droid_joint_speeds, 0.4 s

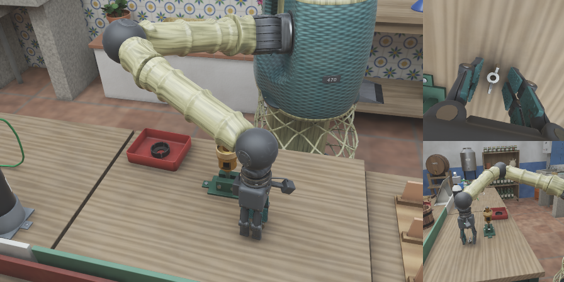R joints 117 55 58 105 103 78 -22, 729 -331 22, -1 0 -100, 91 -41 -1, 46. Torso joints 465. Camera 1334 -431 754, -79 1 -62, 5 100 -4

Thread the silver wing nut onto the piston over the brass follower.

[0.00, 0.00, 0.00, 0.00, 0.00, 0.00, 0.00, 0.93, 0.000]
